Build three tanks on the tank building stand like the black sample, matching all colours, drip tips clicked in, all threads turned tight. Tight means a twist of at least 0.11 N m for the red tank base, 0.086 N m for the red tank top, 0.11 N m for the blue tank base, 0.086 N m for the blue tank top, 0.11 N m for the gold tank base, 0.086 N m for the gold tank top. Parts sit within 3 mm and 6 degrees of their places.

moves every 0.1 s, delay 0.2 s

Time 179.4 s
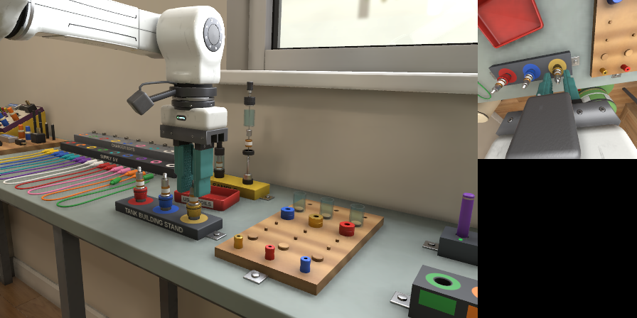C512 R483546393500600500581500441025e435477327

R500489500
R502477500e495489504
R513470503e500486512
R528471507500500500510e510488520
R541479510e522492527
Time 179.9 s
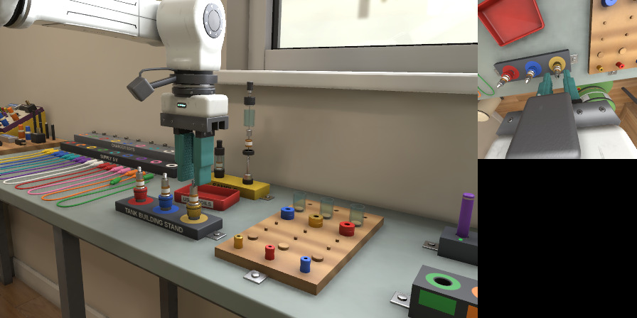C512 R485538393500600500581500441025e434473329

R548489512e530496529
R551498513e536499529
R552504513e539500527
R550511512
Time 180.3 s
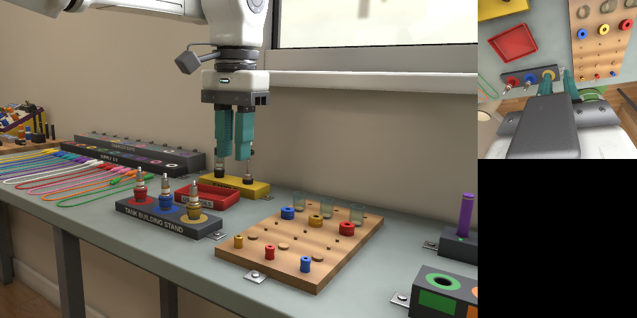C512 R504533399500600500581500441025e445471341

R547518511
R538525509
R527528507
R514525504
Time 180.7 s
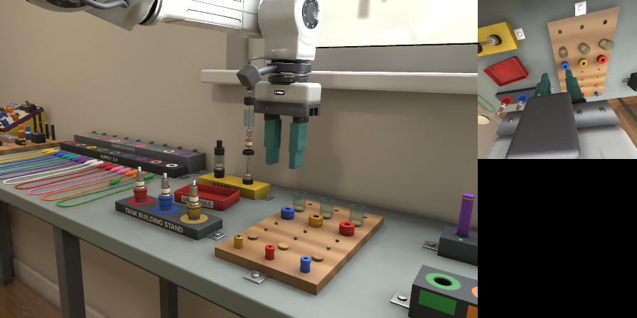C512 R523540405499600499581500441035e462473350

R506517502
R501509500
hold
hold
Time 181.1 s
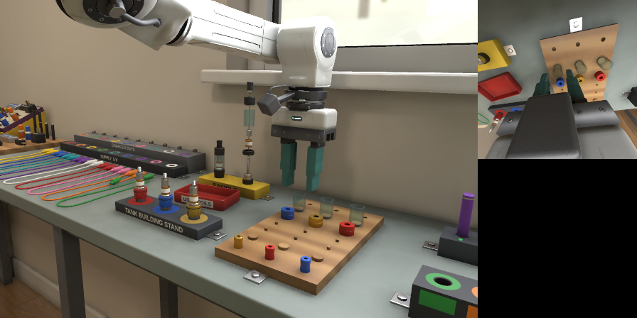C512 R527548406500600500581500441035e467475350

hold
R500508500
R500516500
R500516499
R500511500
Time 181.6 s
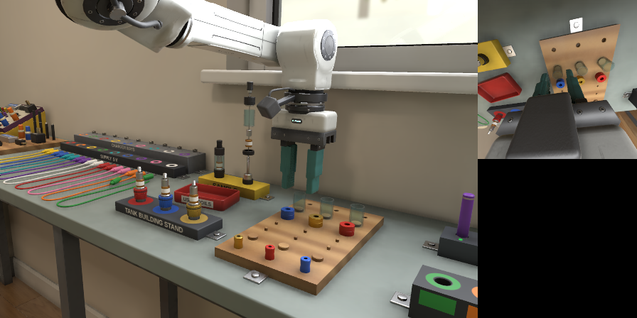C512 R527550406500600500581500441035e468477350

hold
hold
hold
R500500500501500500484
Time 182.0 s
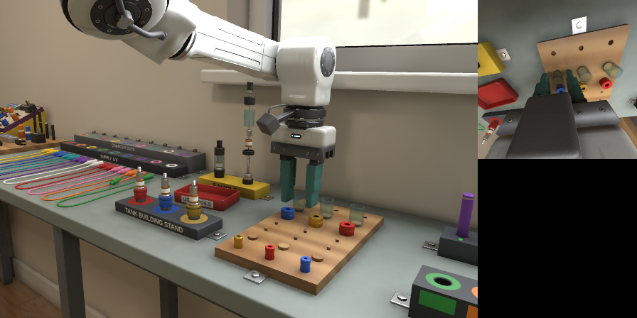C512 R527554406500600500581500441035e469478349

hold
R500500499500500500500
hold
hold
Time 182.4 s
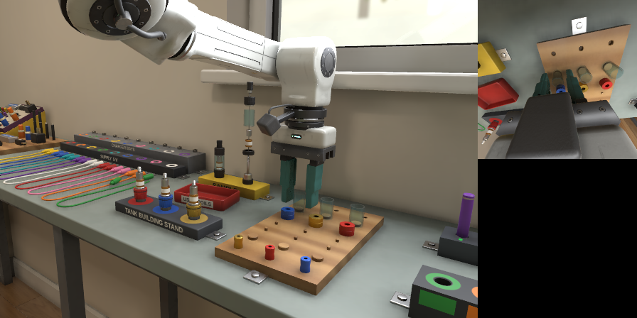C512 R527554406500600500581501441035e469478349

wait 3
R500500500500500500497
hold
hold
R500489500e496493503
R498478500e492489505
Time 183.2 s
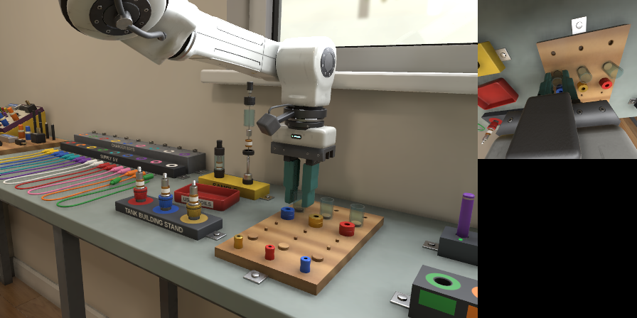C512 R527554406500600500581500441021e469478349

R488469502
R478467503
R465470505
R456478505
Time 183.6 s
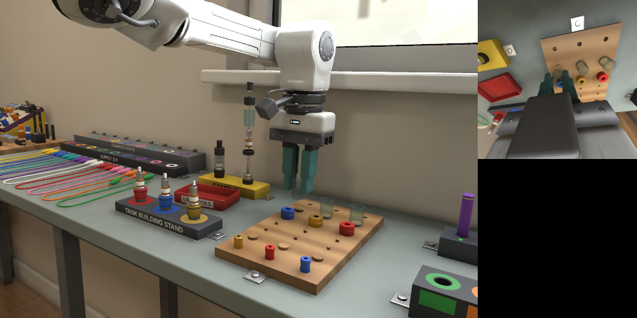C512 R524545406500600500581501441021e462473350

R451485506
R450489506e469492488
R449492506e471491488
R448494507e473492487
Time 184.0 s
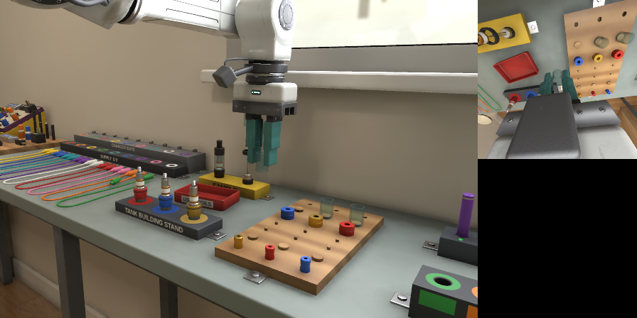C512 R505536408500600500581500441021e449470345

R449496507e476494487
R449497506e478494487
R448498506
R449500507
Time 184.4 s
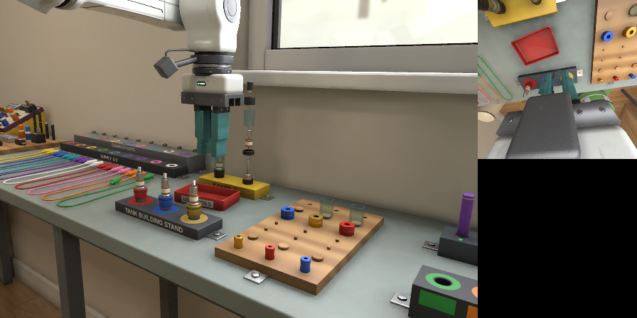C512 R484534410500600500581500441021e439467339

R455502506
R462503505
R473505503
R483506502
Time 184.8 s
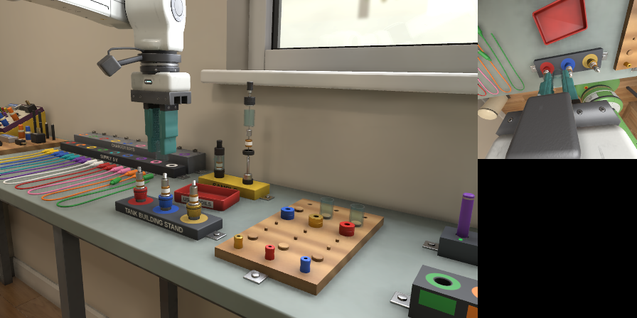C512 R463534411500600500581500441021e433466334

R492504501
hold
hold
hold
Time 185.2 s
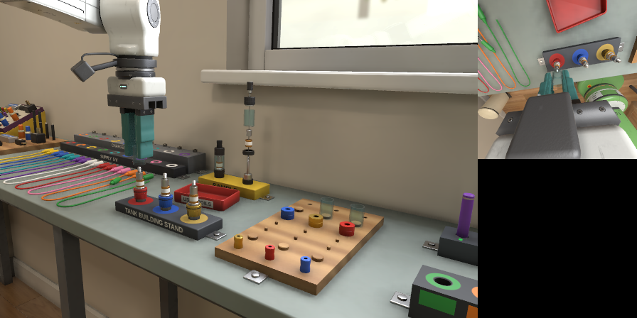C512 R457536412500600500581500441021e433466333

R500503500
R500506500
R501511500
R501514500
R500516499
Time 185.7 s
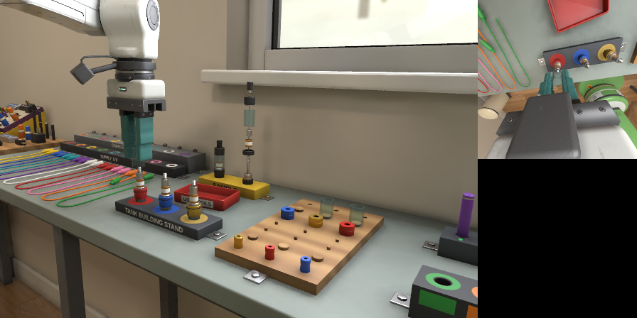C512 R457538412499600500581501441021e434467334

R499515499
R500512500
R500508500e501500502
R500504500
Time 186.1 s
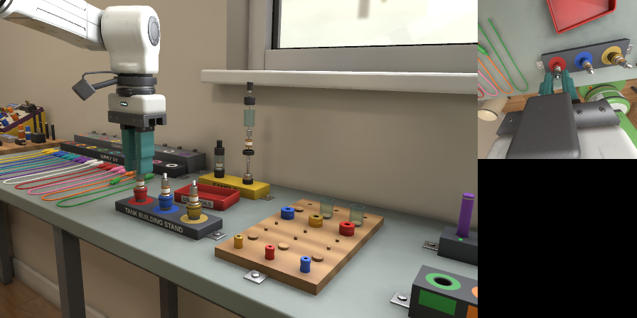C512 R457545412499600500581501441021e436470333

R500502500
R501503500
R500503500
R500502500
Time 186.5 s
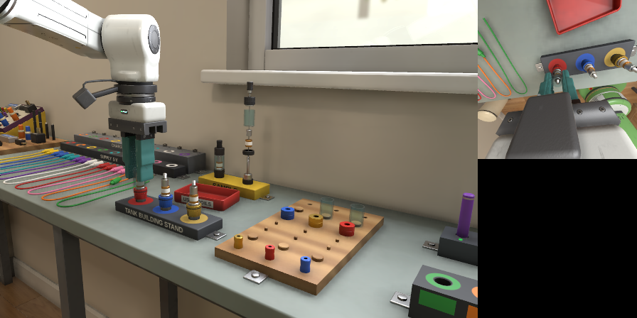C512 R457547412499600500581501441021e436470334

hold
hold
R500500500500500500514
hold
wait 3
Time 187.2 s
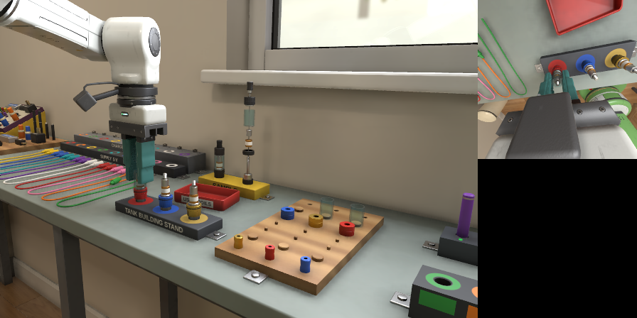C512 R457547412499600500581501441021e436470334

hold
hold
hold
R500489499
R501476499
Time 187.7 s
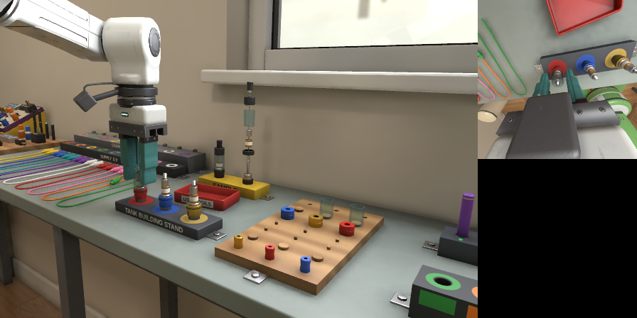C512 R457547412499600500581501441035e436470334

R505466499
R513465497
R530475494
R546490490e508500508
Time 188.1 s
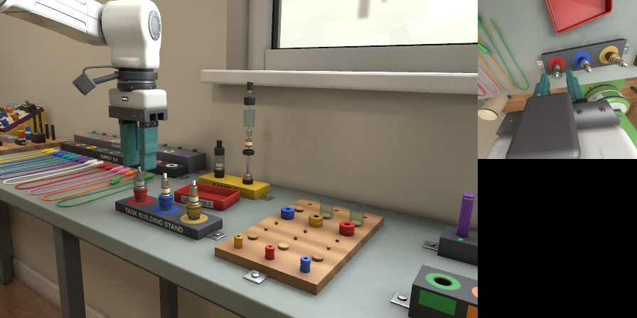C512 R459537412499600501581501441035e433466334

R555499488e514504510
R555501488e517506511
R555502488e520507512
R555504488
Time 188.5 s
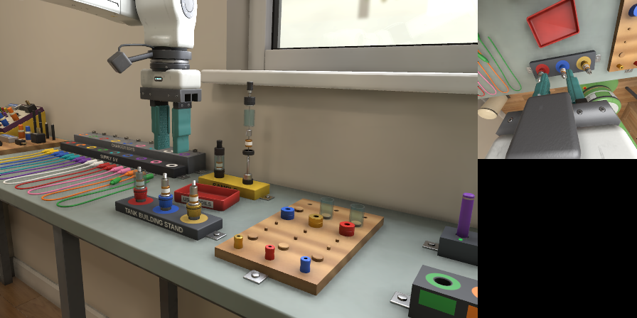C512 R478533408499600500581501441035e438467338

R554504488
R554505488
R554507488
R554509489e531505514
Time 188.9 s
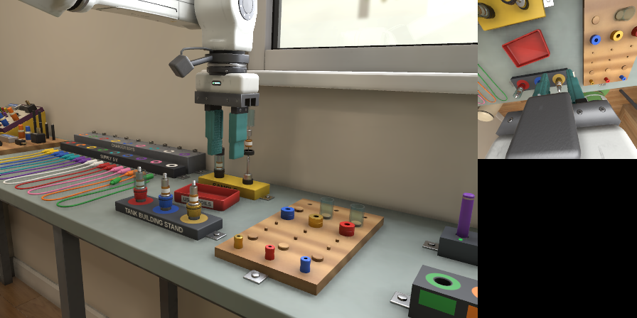C512 R501535404499600500581501441035e448471343

R554511489
R551513489
R544518490
R535520492
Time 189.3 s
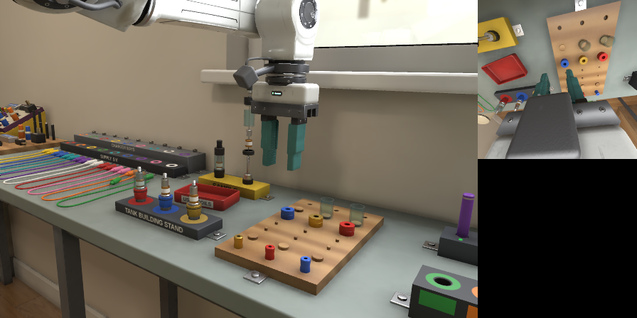C512 R524539401499600500581500441035e462474349

R522519495
R511514498
R503508499
hold
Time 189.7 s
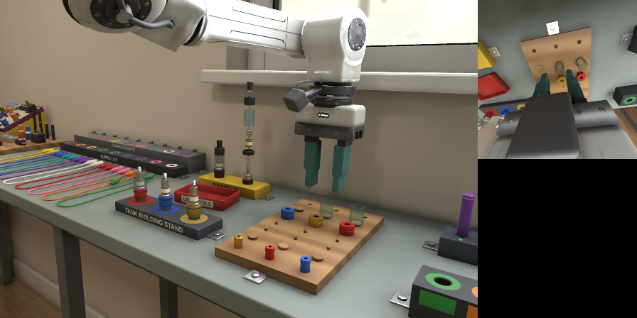C512 R536547399499600500581501441035e471477350

R499500500
hold
hold
R500508500
R500516500
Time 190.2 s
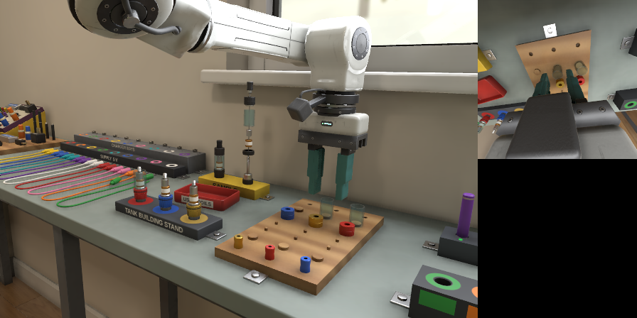C512 R537548398500600500581500441035e471478350

R500517500
R500511500
R500505500
hold
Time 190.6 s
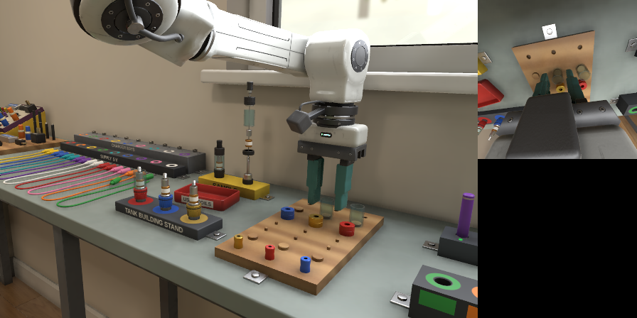C512 R537554399500600500581500441035e472480349

hold
R500499500500500500484
hold
hold
hold
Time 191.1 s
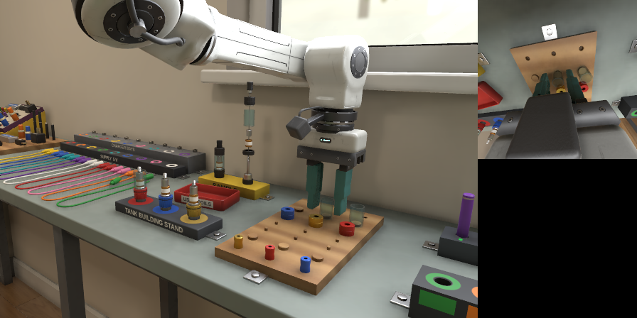C512 R537554399500600500581500441033e473480349

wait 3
R500500499500500500497
hold
hold
R500500500
hold
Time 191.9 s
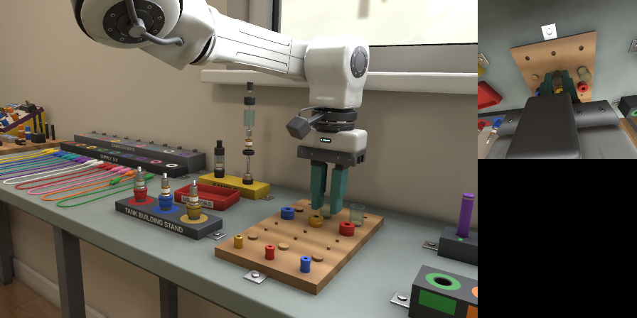C512 R537554398500600500581500441021e472480349

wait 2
R500489500e496493504
R498476500
R486466502
R472464503
R458470504
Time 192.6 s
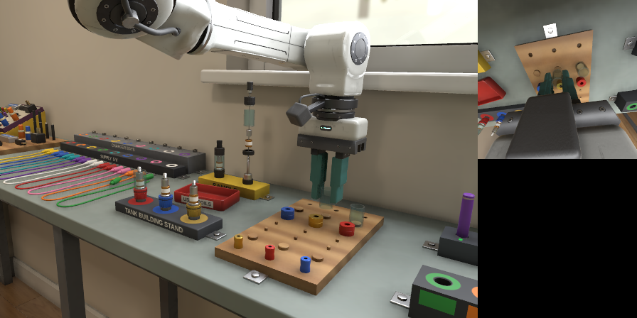C512 R535546399500600500581501441021e469477350

R449478505
R445486505e460491487
R444490506e462491485
R443493506e465492483
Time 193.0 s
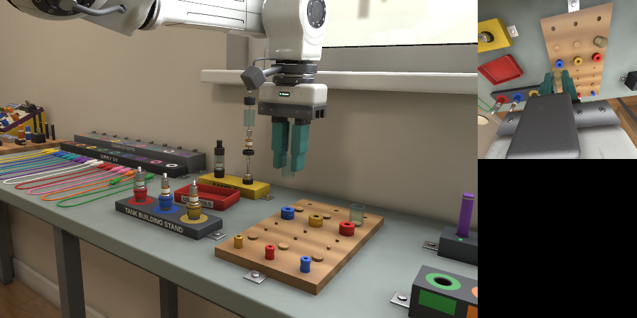C512 R515536400500600500581500441021e453473345

R443495505
R442497506
R443499506
R449501505
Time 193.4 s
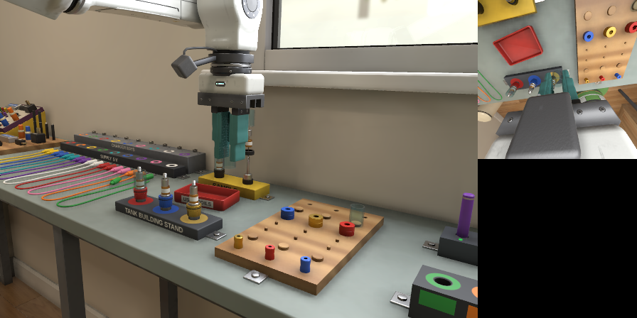C512 R491534401500600500581500441021e439470337

R457503504
R469505503
R481506502e493497495
R492504501
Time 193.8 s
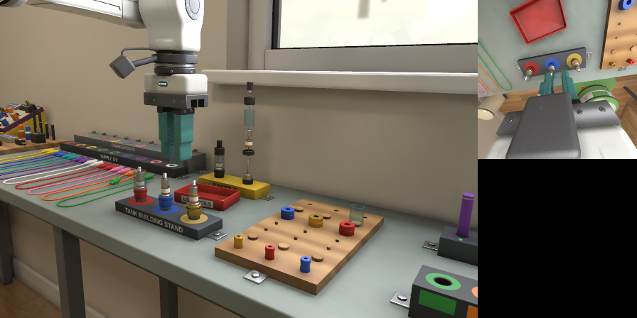C512 R472535402500600500581500441021e432470330

hold
hold
R500503499
R500507499
R500511500
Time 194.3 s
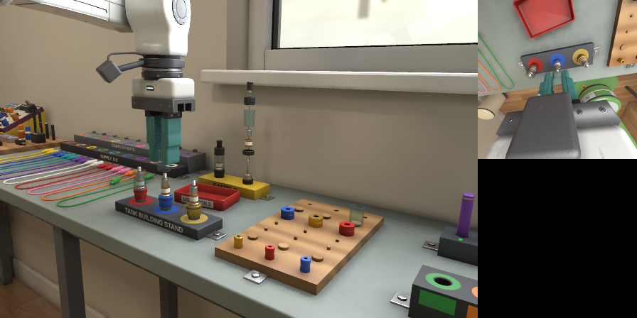C512 R470536402500600500581501441021e431469330

R500514500
R500516500
R500515500
R500511500
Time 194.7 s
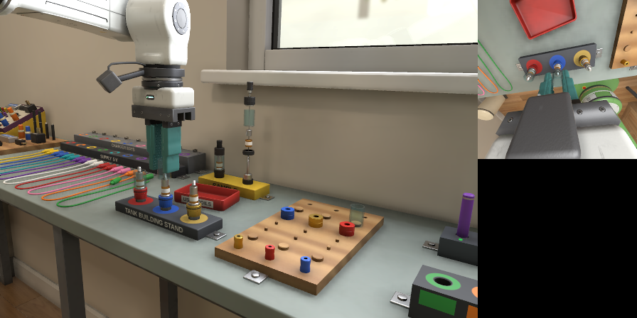C512 R470542402499600500581500441021e433472329

R500508500
R500505500
R500503500
R500503499
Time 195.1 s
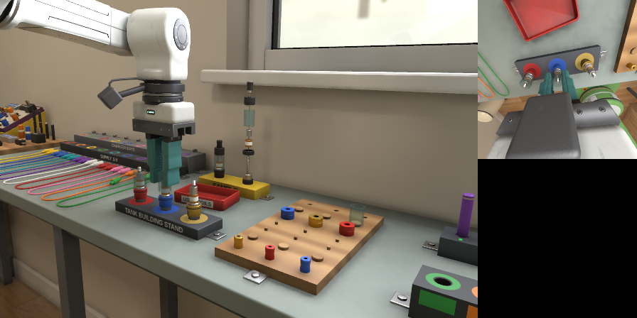C512 R470546402500600500581500441021e434473329

R500503499
hold
R500500500
hold
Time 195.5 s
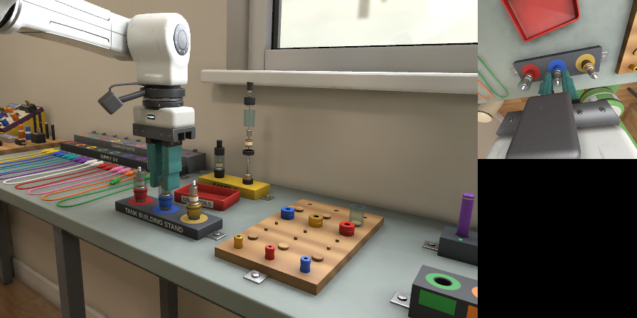C512 R470547402499600500581501441021e434474329

hold
R500500500500500500514
hold
hold
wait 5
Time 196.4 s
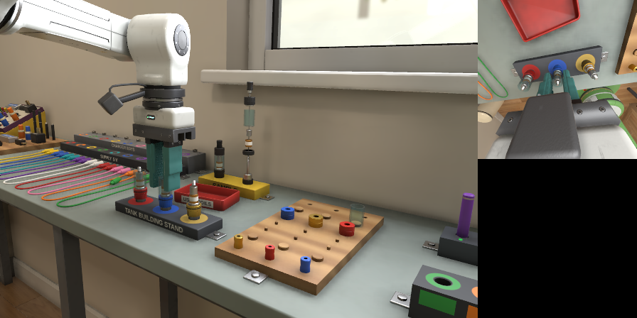C512 R470547402499600500581500441033e434474329

hold
hold
R500489500
R501477500
R504466499
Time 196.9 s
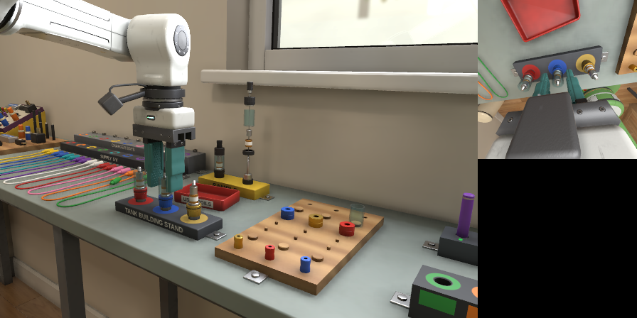C512 R470546402500600500581500441035e434473329

R512464498e494485506
R528475495e503490511
R544490491e513500513
R553499489e520506515
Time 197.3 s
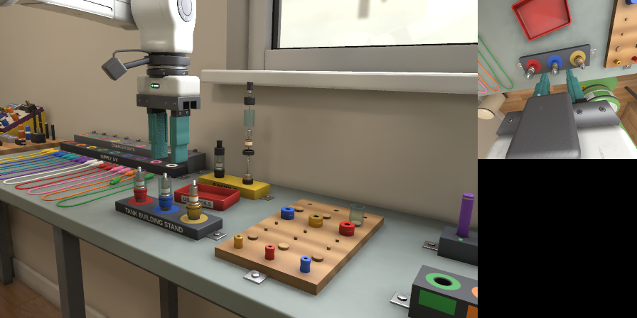C512 R476533402499600500581501441035e432468331

R554501489e523507516
R553503490e526507516
R553503490e528507516
R553504490e530506516
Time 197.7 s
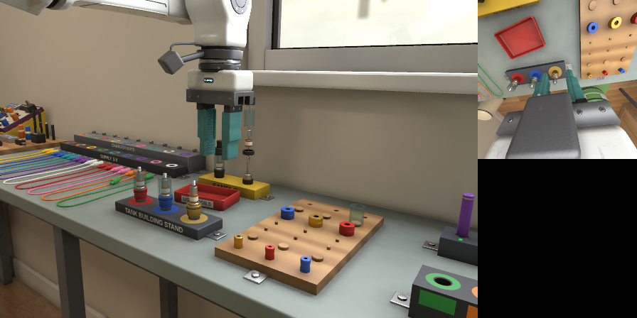C512 R498533398499600500581501441035e441471338

R553505490e532507516
R553507490e534507515
R552509490e535506514
R551511490
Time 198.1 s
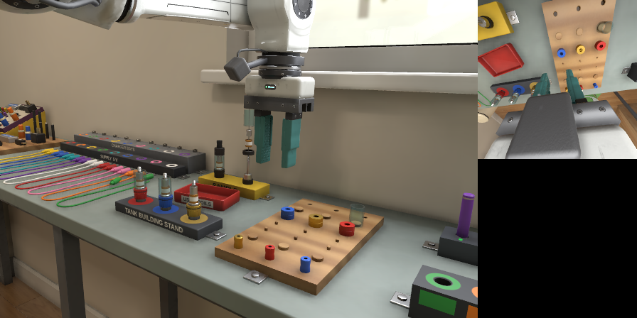C512 R521536395499600500581500441035e455474346

R549514490
R543518491
R534520494
R521519496
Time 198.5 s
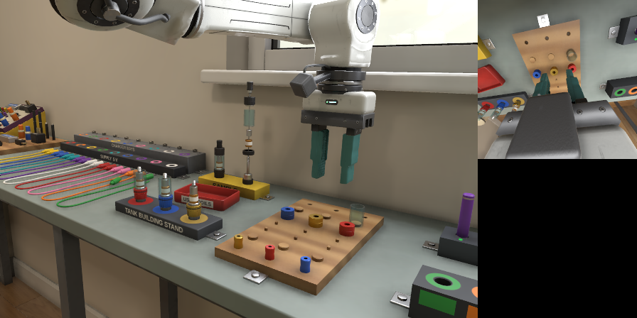C512 R541542392499600500581500441035e470477350

R510515498
R503508499
hold
hold
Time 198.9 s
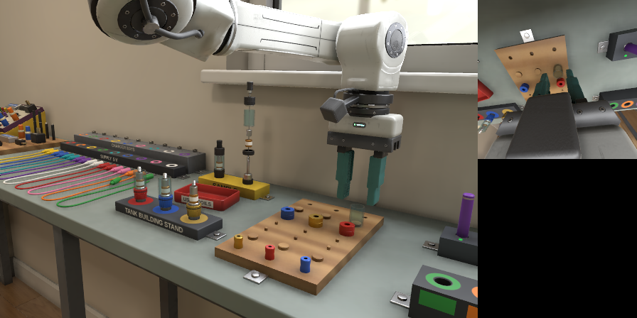C512 R547548391500600500581500441035e476479350

hold
hold
R500508500
R500516500
R500516500
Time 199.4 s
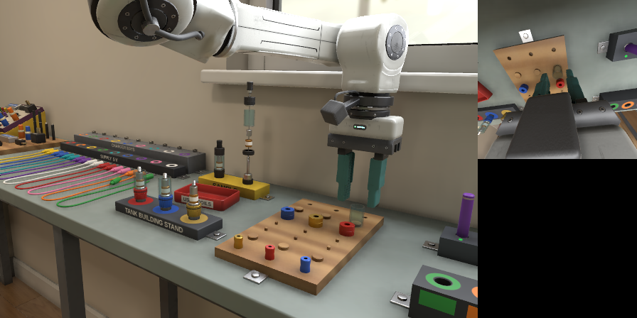C512 R547549391500600500581500441035e476480350

R499510500
R500505500
hold
hold
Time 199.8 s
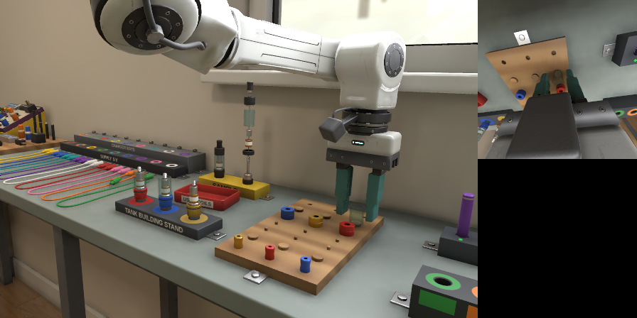C512 R547554391500600500581500441035e477482349

R500500500500500500484
hold
hold
hold
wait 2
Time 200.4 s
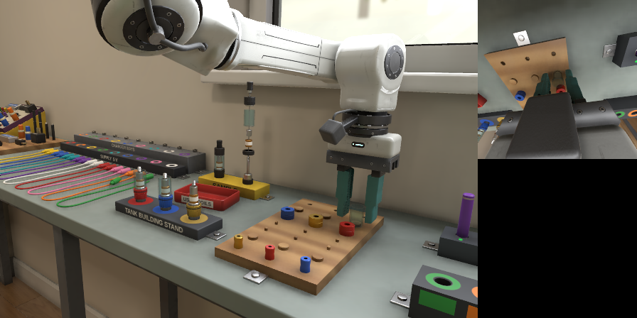C512 R547555391500600500581500441024e477482349

hold
hold
R500488500500500500497e497493504
R498476500e493489506
R487467501e482488505
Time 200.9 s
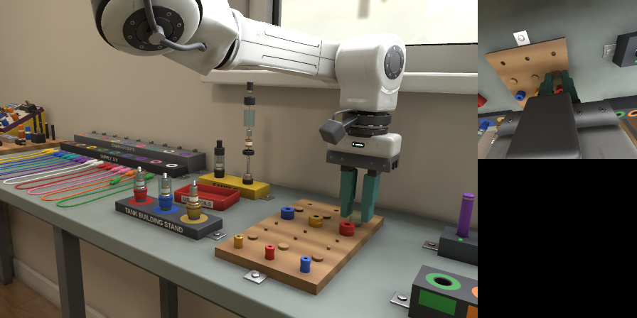C512 R547553391500600500581500441021e477481349

R474465502
R461470503
R452478503
R447486503
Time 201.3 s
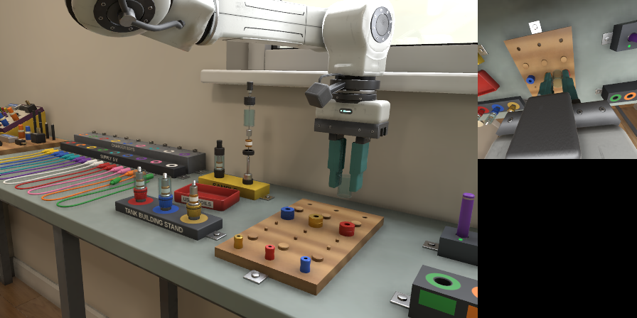C512 R537539392500600500581500441021e466476349

R446490504e459494484
R446493504e461492483
R445495504e462493481
R444497503
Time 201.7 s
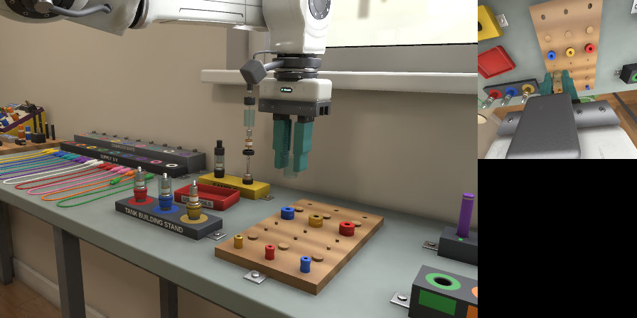C512 R515535392500600500581500441021e449474342

R446499504
R451501503
R458504503
R470505502
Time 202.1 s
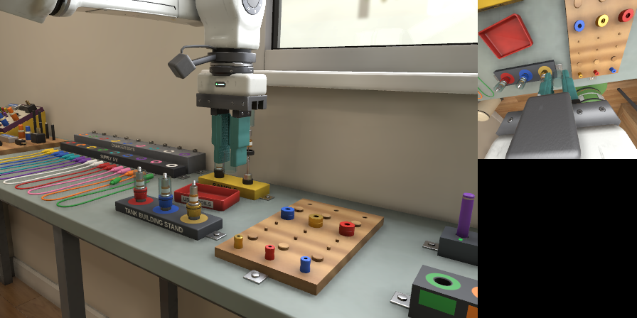C512 R492534393500600500581500441021e436473332

R482506501
R492504500
hold
hold
